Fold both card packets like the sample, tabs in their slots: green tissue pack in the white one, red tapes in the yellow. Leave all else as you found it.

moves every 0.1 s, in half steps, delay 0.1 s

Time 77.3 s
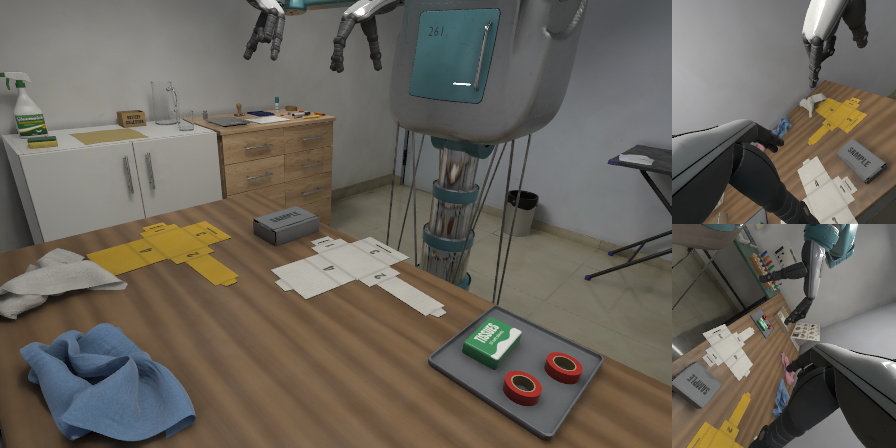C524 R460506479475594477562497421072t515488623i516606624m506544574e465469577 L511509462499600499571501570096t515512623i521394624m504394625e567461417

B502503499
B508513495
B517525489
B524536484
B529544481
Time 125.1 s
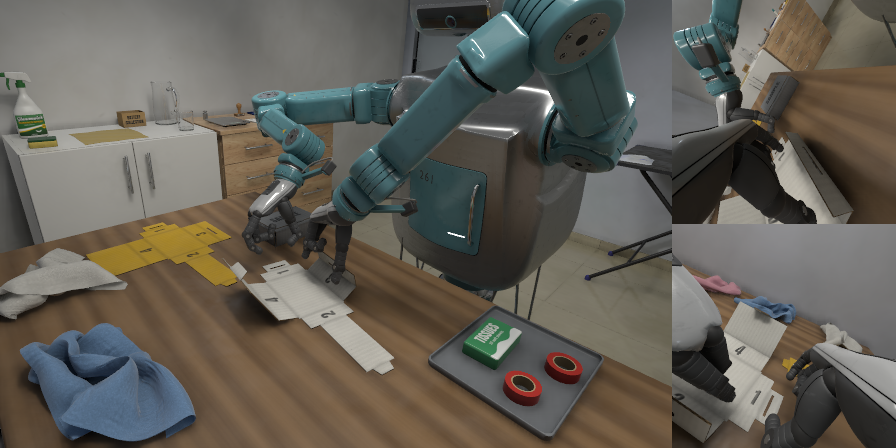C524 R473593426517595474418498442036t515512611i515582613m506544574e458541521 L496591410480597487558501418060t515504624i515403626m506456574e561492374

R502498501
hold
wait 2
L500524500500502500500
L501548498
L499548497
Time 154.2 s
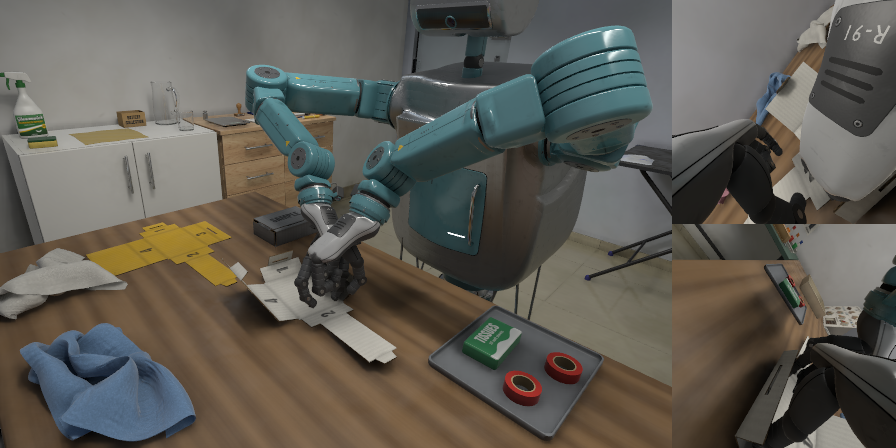C524 R497599408476596483558499418056t514498624i515595625m506544573e460526493 L502592385505599488582503558040t515490615i515416616m506456574e565509359

L501498498
hold
L500498500
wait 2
L500500500
L500498500
hold
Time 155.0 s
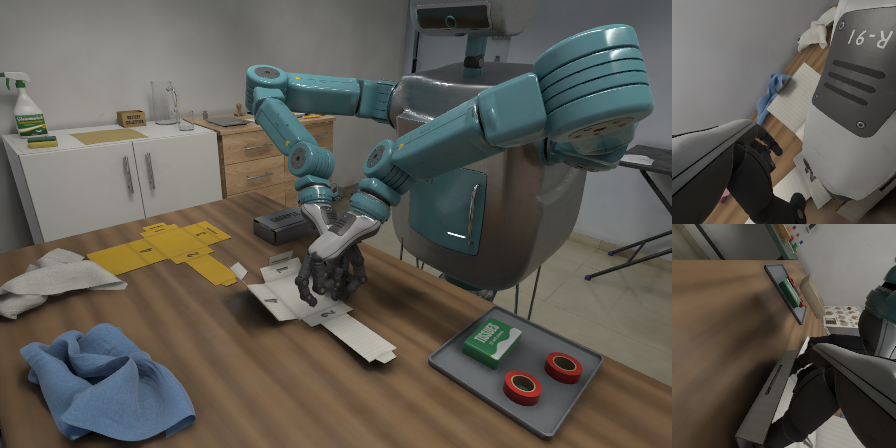C524 R497599408476596483558499418056t514498624i515595625m506544573e460526493 L502591385505599488582503558040t515490615i515416616m506456574e566509359

hold
hold
L504506495510500506500t500499499i500501500
L508514490520498514500t501495500i501505500m500500499
L512516485523498518500t500498499i500501500m500501500
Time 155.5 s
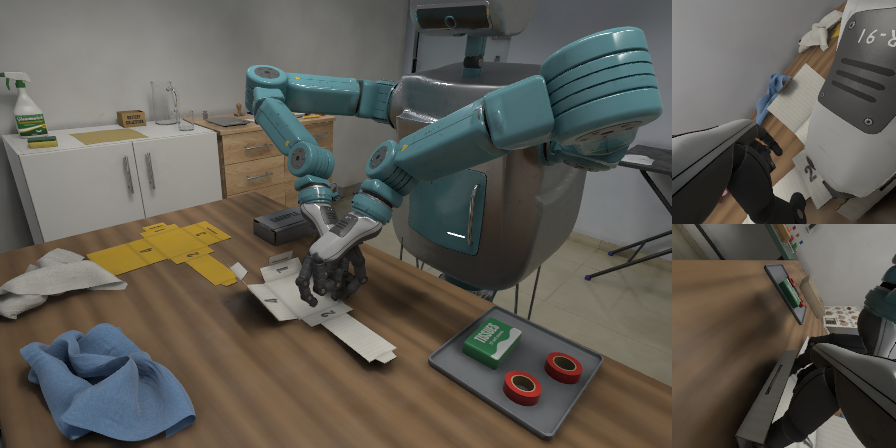C524 R496599408476596482558499418056t514498624i515594625m506544573e460526493 L503592384502600493581503558039t515490615i515416616m506456574e567509358

L510516485523500518500t500496500i500505499m500500499
L510516487523500518500t500493499i501508498m500500497
L510518487525500518500t501490499i502510498m500500497e557532469
L510516487526500517500t500503497i500496497m500500502
L509514488522498515500t500505500i499495500m500500502
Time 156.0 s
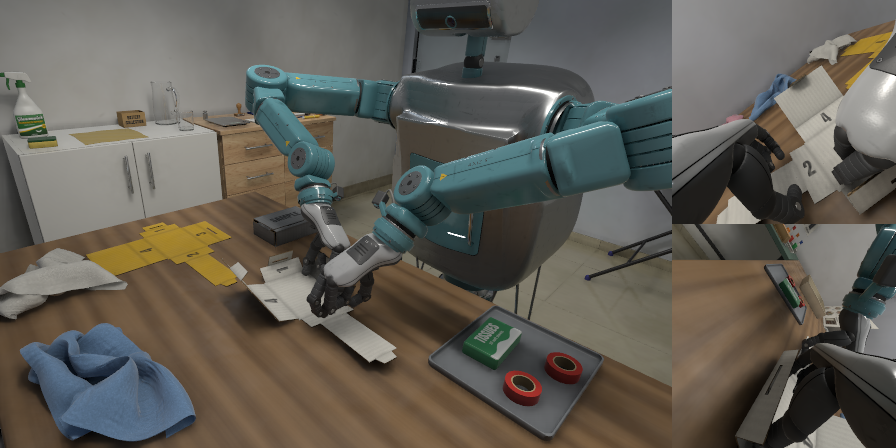C524 R497599408476596483558499418056t514498624i515594625m506544573e460526493 L505596381485598515581503559024t516480614i516427614m506457571e582518348

L506510491513498510500t500507499i499493499m500500502
hold
hold
hold
hold
R500508500 L500506500501502503500t500502502i500498502
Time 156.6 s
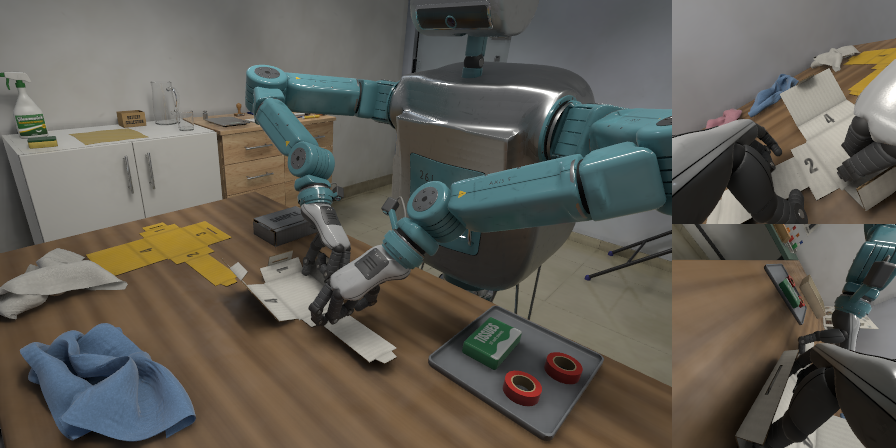C524 R497599408476596483558499418056t514498624i515594625m506544573e460526493 L506598380480595523580503560035t516488612i515418613m506457574e589522345

R500512500 L501512503
L502514501
L500514500i500500501
L499510497i500500501
Lt499501500
